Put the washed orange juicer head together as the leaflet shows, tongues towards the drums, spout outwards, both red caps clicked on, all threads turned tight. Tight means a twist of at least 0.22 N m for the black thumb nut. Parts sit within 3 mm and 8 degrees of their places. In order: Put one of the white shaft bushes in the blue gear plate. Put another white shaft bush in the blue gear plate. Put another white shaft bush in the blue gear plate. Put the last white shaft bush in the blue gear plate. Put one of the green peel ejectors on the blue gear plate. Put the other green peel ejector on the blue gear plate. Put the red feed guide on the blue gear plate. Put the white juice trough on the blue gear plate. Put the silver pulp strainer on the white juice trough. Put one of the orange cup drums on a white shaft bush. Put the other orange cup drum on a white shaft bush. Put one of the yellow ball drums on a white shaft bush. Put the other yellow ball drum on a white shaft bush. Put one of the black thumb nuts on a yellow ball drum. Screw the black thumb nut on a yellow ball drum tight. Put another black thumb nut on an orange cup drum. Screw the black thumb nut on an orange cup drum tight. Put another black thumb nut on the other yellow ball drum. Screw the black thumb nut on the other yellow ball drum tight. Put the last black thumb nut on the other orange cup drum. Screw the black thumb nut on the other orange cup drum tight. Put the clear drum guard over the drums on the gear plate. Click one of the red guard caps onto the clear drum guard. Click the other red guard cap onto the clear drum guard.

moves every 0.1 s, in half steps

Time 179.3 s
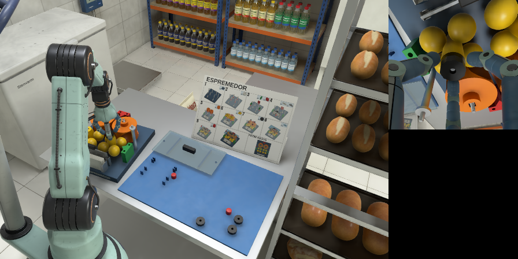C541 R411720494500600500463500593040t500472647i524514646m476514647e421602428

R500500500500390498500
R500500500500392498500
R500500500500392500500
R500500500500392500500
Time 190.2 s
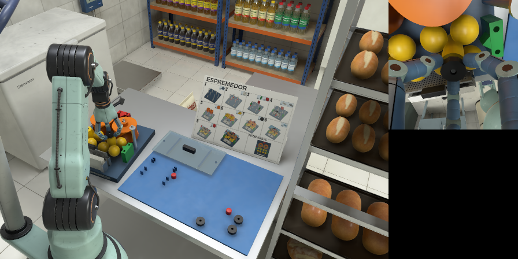C541 R411721494500600500537500407032t500476645i521511646m479512646e421602428

Rt500499500
R500500500500500500500i500501500
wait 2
R500500500500454500500
R500500500500408500500
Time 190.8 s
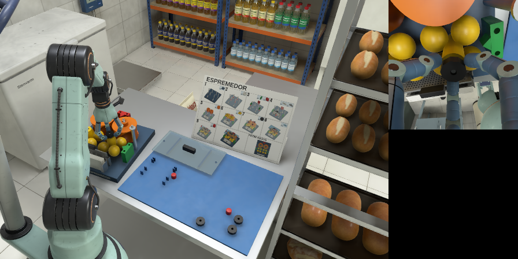C541 R411721494500600500549500413034t500475645i521512646m478512646e421602428

R500500500500392500500t500499500i502501500m499501500
R500500500500392500500t500498500
R500500500500392500500i502501500m499501500
R500500500500394500500t500498501m499501500
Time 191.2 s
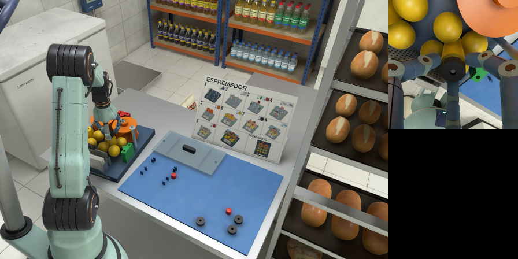C541 R411721494500600500597500477037t500474645i523513646m477513646e421602428

R500500500500392500500i501501500
R500500500500390500500
R500500500500392500500
R500500500500392500500
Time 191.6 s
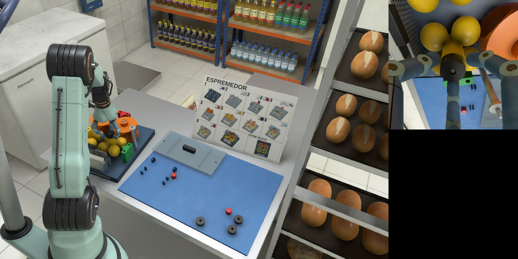C541 R411721494500600500583500555039t500472646i524514646m476513646e421602428

R500500500500392500500
R500500500500392500500
R500500500500392500500
R500500500500392500500
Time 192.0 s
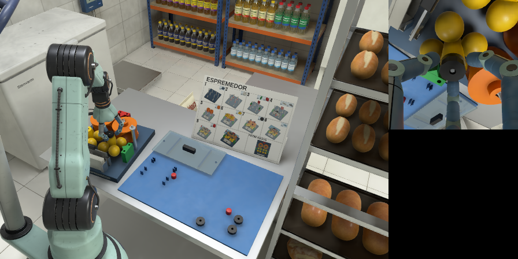C541 R411721494500600500516500599039t500472646i524514646m476513646e421602428

R500500500500392500500
R500500500500394498500
R500500500500392498500
R500500500500392500500
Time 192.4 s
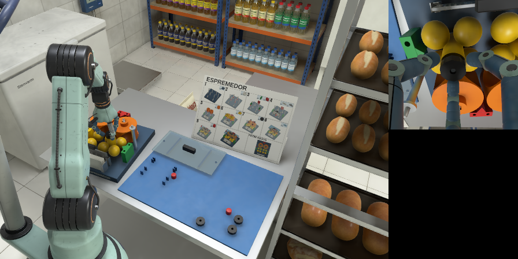C541 R411721494500600500438500579039t500472646i524514646m476513646e421602428

R500500500500392500500
R500500500500392500500
R500500500500392500500
R500500500500394498500
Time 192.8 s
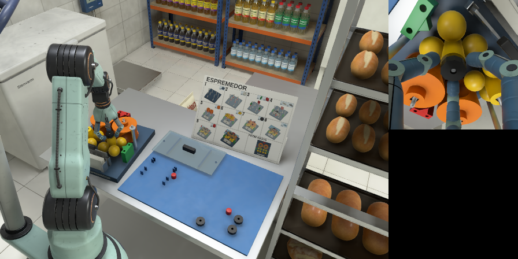C541 R411721494500600500400500507039t500472646i524514646m476513646e421602428

R500500500500394498500
R500500500500392500500
R500500500500392500500
R500500500500390500500t500504500i497498500m503498500
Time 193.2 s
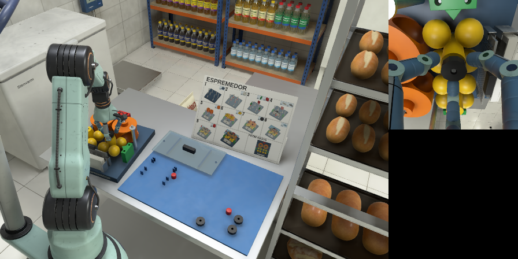C541 R411721494500600500426500433039t500472646i524514646m476513646e421602428

R500500500500392500500
R500500500500402500500t500504500m503498500
R500500500500440498500t500501500i500499500m501500500
R500500500500478500500t500506498i492495497m508496497
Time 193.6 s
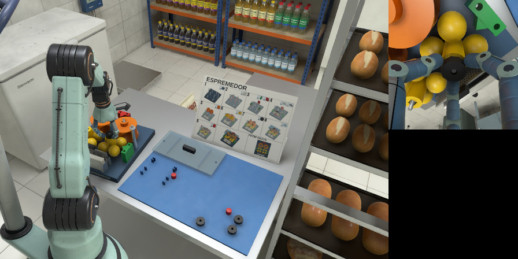C541 R411721494500600500484500401032t500476646i521512646m479512646e421602428

R500500500500496500500t500514494i482490491m518490491
Ri484491492m516491492
Rm516491492
R500498500500508500500t500513494i482490491m518490491
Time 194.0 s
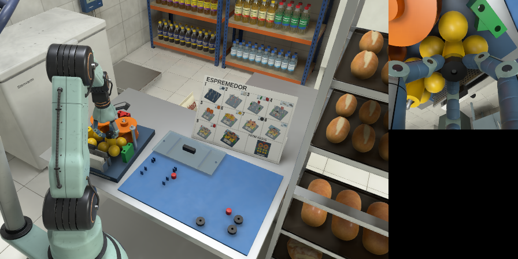C541 R411721494500600500486500401027t500479645i519511645m481510645e421603428

R500498500500546500500t500515493i480489489m520489489
R500498500500586500500t500516492i479488488m521489488
R500498500500604500500t500517492i477487487m522488487
R500498500500608500500t500520490i474486484m524486485
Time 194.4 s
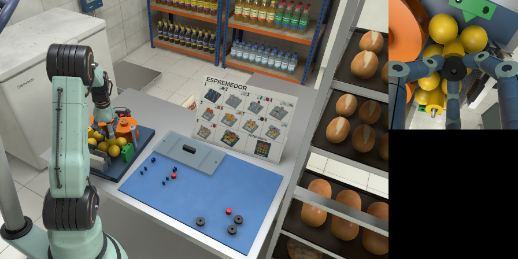C541 R411721494500600500437500422026t500479645i519510645m482510645e421603428

R500498498500608500500t500521489i472485482m526485483
R500498498500608500500
R500498500500608500500m526486483
R500498500500610500500
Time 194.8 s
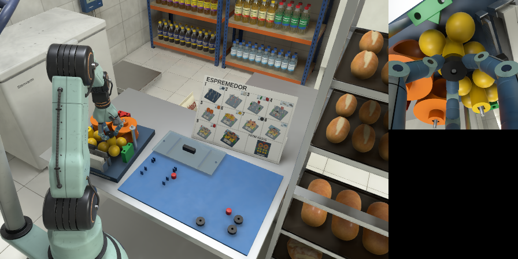C541 R411721494500600500400500493026t500479645i519510645m482509645e421603428

R498498500500606500500
R498498500500608500500
R498498500502608500500
R498498500502610500500
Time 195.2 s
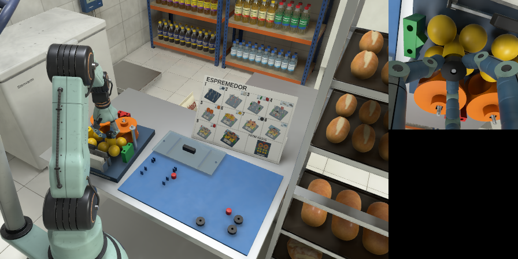C541 R411721494500600500427500569026t500479645i519510645m482509645e421602428

R498498502500606502500
R500498502500608502500
R500498502500608500500
R498498502500604500500
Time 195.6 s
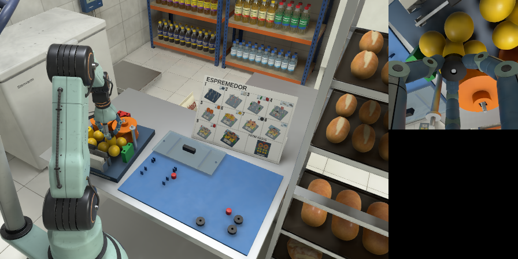C541 R411721494500600499500501600026t500479645i519510645m482509645e421603428

R498498502502596500500
R500498502502592500500m527487483
R500498502500580500500
R500498502500564500500
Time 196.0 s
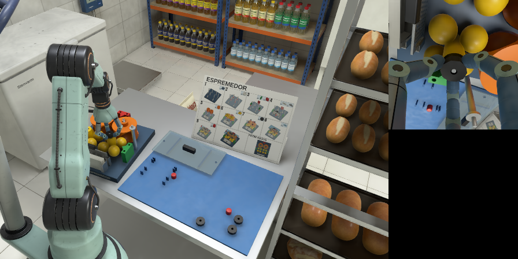C541 R411721494500600499563500577026t500479645i519510645m482510645e421603428

R499498504502536500500
R499498504502514500500
hold
Ri471488482m525484483
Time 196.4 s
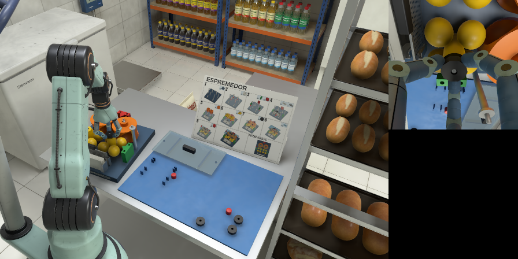C541 R411721494500600500575500566026t500479645i520508645m483511645e421602428

R499498504500506500500
R499498504500542500500
R499498504500582500500
R500498502500600500500i470491483m524481483
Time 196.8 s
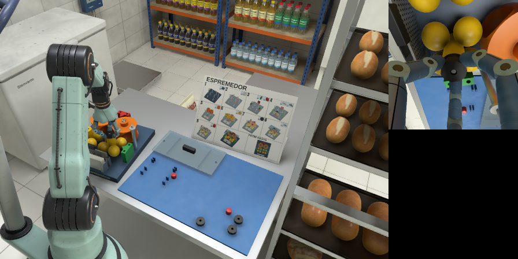C541 R411721494500600499592500539025t500480645i520505645m485514645e421603428

R502498502502594500500i470495483m522478482
R502498502502560500500i469497483m521476482
R502498500500522500500i468498483m520475482
Ri468499483m519473482
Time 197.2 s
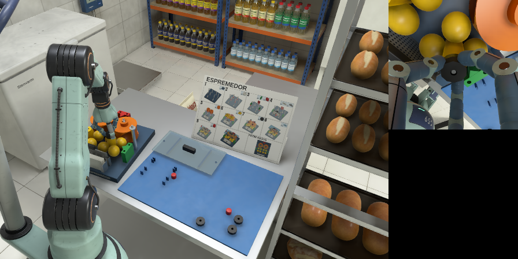C541 R411721494500600500600500495025t500480645i520503644m486516645e421603428

Ri467500483
Rt500515492i474497487m518480486
Rt500505498i491499497m506493497
Rt500499500i501500500m499501500
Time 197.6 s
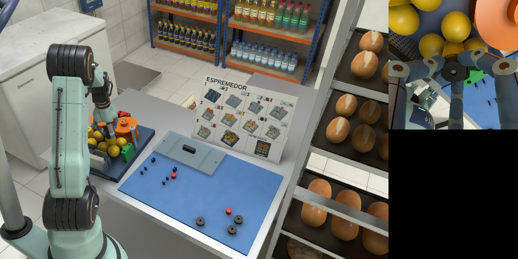C541 R411721494500600500600500495026t500480645i521503645m485516645e421603428

Rt500497500i502502500m497502500
Rt500496500i503503500m496502500
hold
R500500500t500499500i502502500
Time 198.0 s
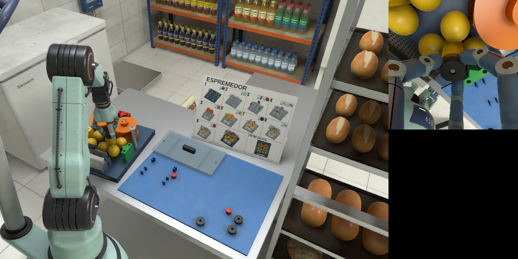C541 R411721494500600500600500494034t500475645i524505645m482518645e421602428

Rt500498501i501505501m497499501
R500496500t500497501i501506501m495498501
R500476500500498500500i501506501m495497501
R506454499500494500500t500494500i504506501m493500501
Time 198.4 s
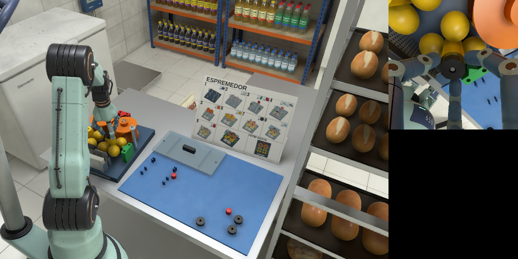C541 R411719494500600500600500495039t500473646i525511646m477516646e421602427

R526446492500486500500t500495500i503505501
R547448486500480500500m496501500
R571460476500478500500i501502500
R587476466500476500500i501501500
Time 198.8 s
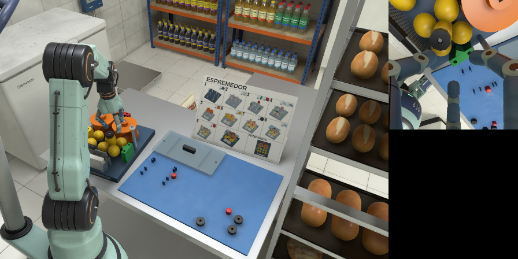C541 R421708491499600500600501508048t500468646i527516647m472516646e424597419

R597488458498478498500
R595498453498482498500
R594506451498482500500
R592512449500484498500
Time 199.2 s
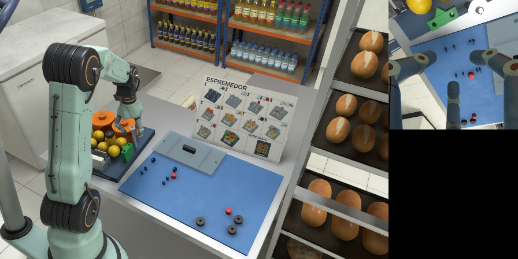C541 R442707481499600500597501523049t500468646i528516646m472516646e429594411

R589516444500484498500
R585518442498484498500
R584522439498486498500
R580526437498486498500
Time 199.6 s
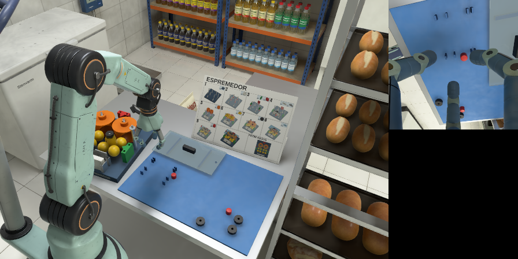C541 R461711469499600500594501535049t500468646i528516646m472516646e432593407

R579528430500486498500
R575528430500486498500
R569530429498486498500
R568534424498486500500
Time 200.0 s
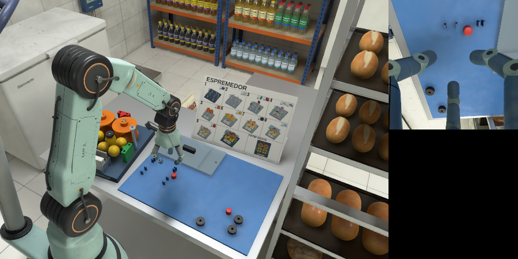C541 R477717453499600501589500545049t500468646i528516646m472516646e437594405

R566534422498486500500
R563536419498486498500
R557538418498484498500
R555540418498484498500
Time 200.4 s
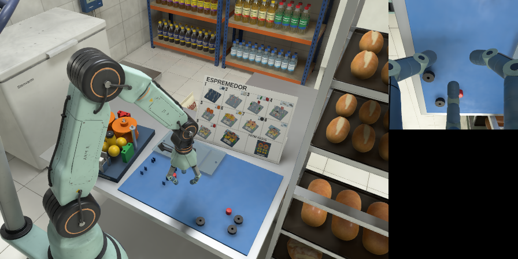C541 R491725436499600501584501555049t500468646i528516646m472516646e444596405

R551542417498482498500
R548544419498482498500
R539546426498480498500
R532546434498480500500
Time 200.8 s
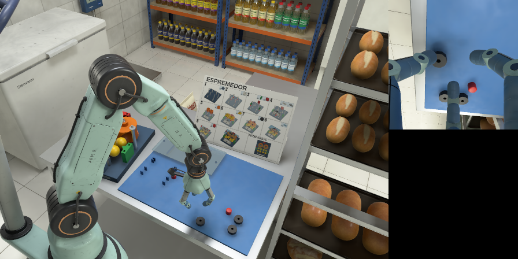C541 R501734418500600501575500566049t500468646i528516646m472516646e455599404

R520540453498480500500
R511532469498482498500
R502518486500490498500
R499506496500496500500
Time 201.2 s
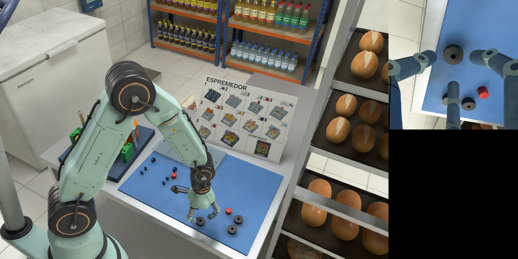C541 R504741411500600501567500575049t500468646i528516646m472516646e462603403

hold
hold
R502522502
R502544502t500503500i497498500m503498500
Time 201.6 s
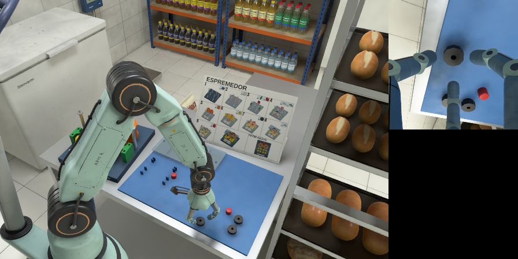C541 R504743411500600500566500575049t500468646i528516646m472516646e463604404

R502546502t500506499i492496498m507496498
R500536500t500503500i497499500m502498500
R500520500t500507498i491495497m509495497
Rt500499501i502501501m499501501
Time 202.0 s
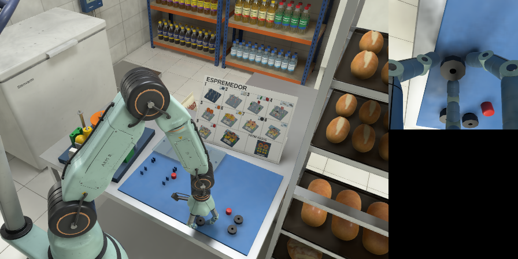C541 R504751411499600500566500575037t500473646i522513646m477513645e469609406

hold
Rt500502501i499499502m501499502
Rm503498501
Rt500505500
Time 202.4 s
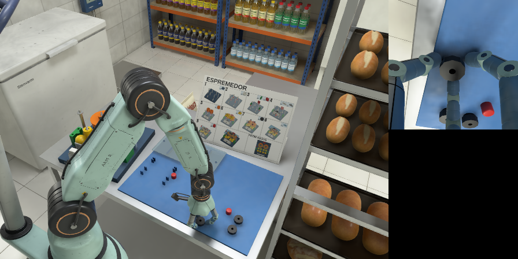C541 R504751411500600500566500575034t500475646i521512647m478513647e469609406

hold
Rt500507498i490494496m509494496
Rt500516493i479488489m520488489
Rt500519491i476486486m524486486
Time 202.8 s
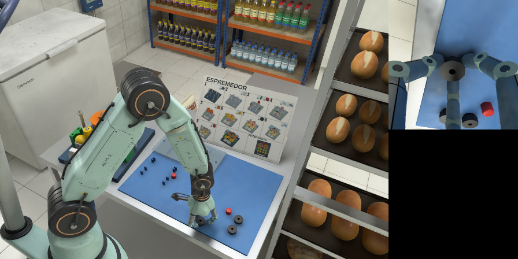C541 R504751411500600500566500575027t500478646i518510646m481511646e469609406

Rt500517492i479488488m522488488
Rt500515492i481489488m521489488
Rt500515493i482490489m520489489
Rt500514493
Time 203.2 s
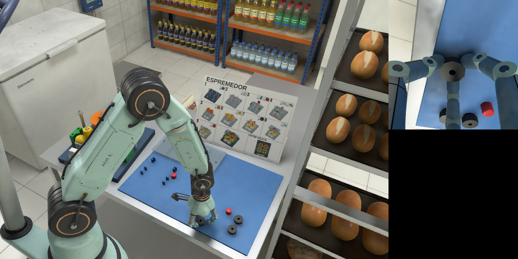C541 R504751411500600500566500575026t500479646i518510646m481511646e469609406

R500498500500498500500t500518491i477488486m525486485
R500488502500488500500t500521489i474486483m528484482
R497476506500474500500t500522489i473485482m529484481
R491468515500456500500
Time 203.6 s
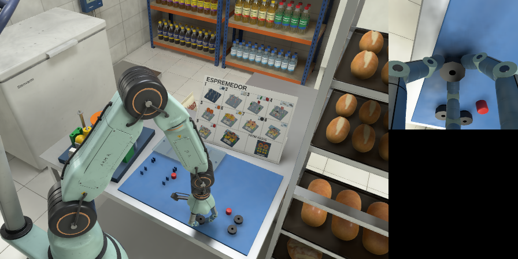C541 R504748412500600500559500581026t500479645i517510646m481511646e467607405

R485464528500440500500
R478460545500432500500
R470458558500432500500
R460454570500434500500
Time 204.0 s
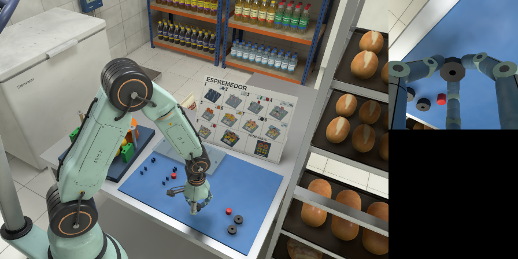C541 R499740421500600500514500599026t500479645i517510646m481511646e458602406

R454452579500432500500
R449452585500434500500
R447454586500440502500
R444456588500442502500
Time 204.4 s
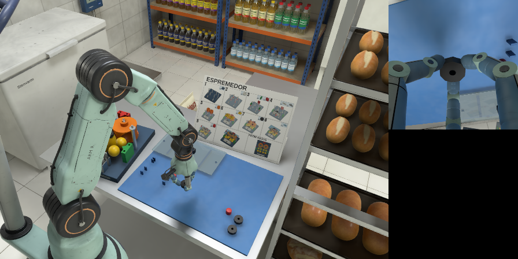C541 R488729439500600499465501594026t500479645i517510646m481511646e446597408

R445458586502446502500
R443458586502446502500
R441462585502448500500
R441464585502450500500i472486482m529483480
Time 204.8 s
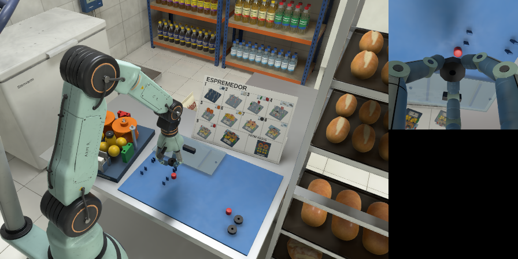C541 R476720458501600500430501571026t500479645i517510646m481511646e438595409

R437464584500450502500
R435466584500448502500
R435468584502448502500
R433470584502448502500
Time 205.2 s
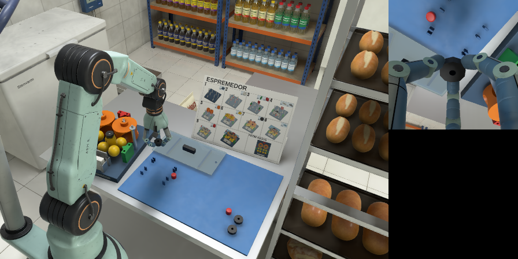C541 R462712476501600499408501539026t500480645i517510646m481511646e434596413

R431472583502446502500
R432476580500444500500
R427478581500442500500
R425482580502440502500
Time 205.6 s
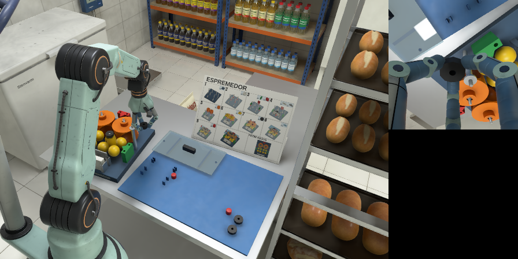C541 R446707494501600499400501496026t500480645i517510646m481511646e431600421

R426486579502436502500
R431494573502434502500
R436502566500434502500
R442510557500432500500
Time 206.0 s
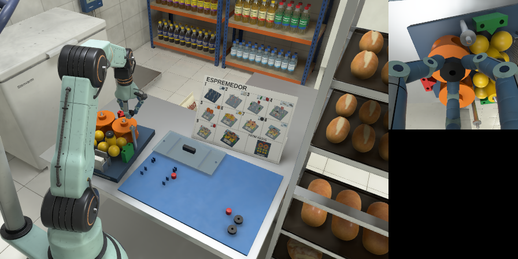C541 R431705510500600499414500449026t500480645i517510646m481511646e427606432

R449518548502432500500
R464528532502436502500
R476534522502440502500
R486534512502454500500
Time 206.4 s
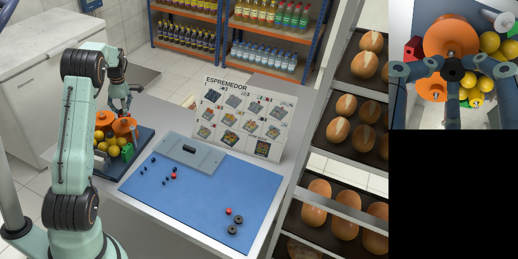C541 R422711518500600499449499414026t500480645i517510646m481511646e424612440

R493530505502470500500
R500516500500486500500
hold
hold
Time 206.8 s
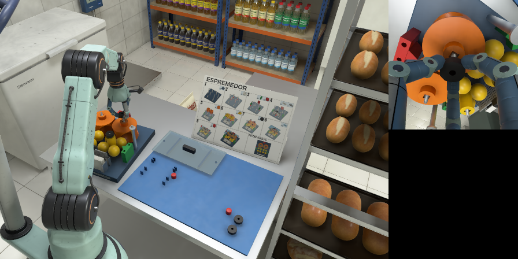C541 R421715519500600499462499408026t500480645i517510646m481511646e423613441

hold
R500506498502500500500
R502514498
R502516498
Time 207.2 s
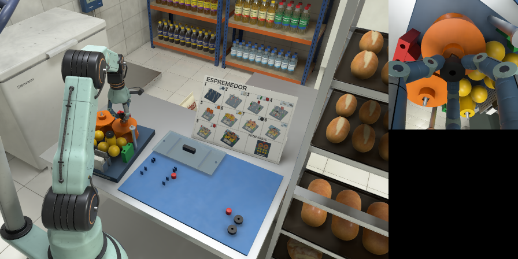C541 R422716519500600500462500408026t500480645i517510646m481511646e423613441

R500516500
R500516500
R500516500500508502500
R500510500500544502500
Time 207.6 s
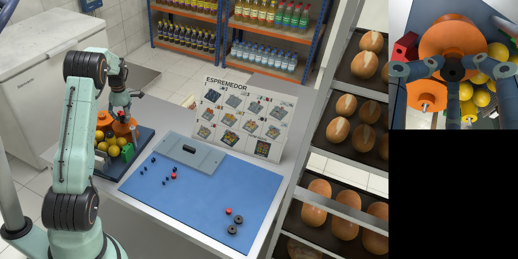C541 R422720519499600500455500411026t500480645i517510646m481511646e424615443

R500502500500584500500
R498502500500604500500
R498502500500604500500
R498502500500604500500t499521489i472487483
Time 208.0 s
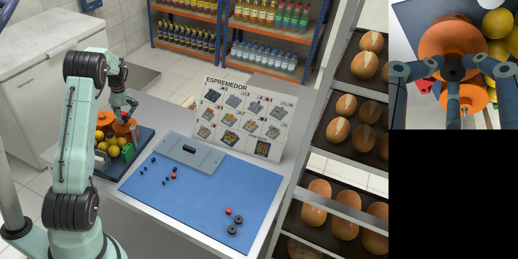C541 R421720518500600500406500467026t500480645i517510646m481511646e424614442

R498502500500606500500
R500502502500604500500
R500502502500606500500
R500502502500606500500
